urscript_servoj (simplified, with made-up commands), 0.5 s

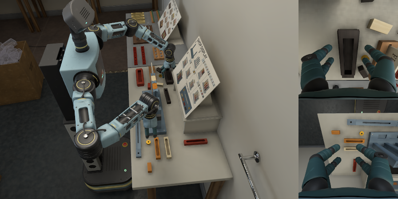R joints 83 87 -85 131 88 -89 -46, 352 -319 241, -1 0 -100, -1 100 0, 36, tips 19 -26 131, 19 26 131, -19 27 131, -19 -27 131. L joints 78 42 -108 65 93 -62 23, 544 315 53, 0 0 -100, -100 1 0, 76, tips 18 46 131, 19 -46 131, -19 -46 131, -19 46 131. Torso joints 784. Base. Camera 326 -974 1180, 3 68 -73, 100 -9 -4
right: servoj([1.4528, 1.5213, -1.4888, 2.2883, 1.5428, -1.5530, -0.8087])
right: rq_move(172)
right: set_thumb([0.019, -0.026, 0.131])
right: set_index([0.019, 0.026, 0.131])
right: set_middle([-0.019, 0.027, 0.131])
right: set_ring([-0.019, -0.027, 0.131])
left: servoj([1.3552, 0.7283, -1.8937, 1.1283, 1.6270, -1.0812, 0.4054])
left: rq_move(83)
left: set_thumb([0.018, 0.046, 0.131])
left: set_index([0.019, -0.046, 0.131])
left: set_middle([-0.019, -0.046, 0.131])
left: set_ring([-0.019, 0.046, 0.131])
set_torso([0.784])
set_base([0.000, 0.000, 0.0000])

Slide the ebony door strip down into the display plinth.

right: servoj([1.4554, 1.5218, -1.4863, 2.2888, 1.5467, -1.5567, -0.8089])
right: set_thumb([0.019, -0.027, 0.131])
right: set_middle([-0.019, 0.026, 0.131])
right: set_ring([-0.019, -0.026, 0.131])
left: servoj([1.3062, 0.6705, -1.9335, 1.0368, 1.6607, -1.0103, 0.3724])
set_torso([0.783])
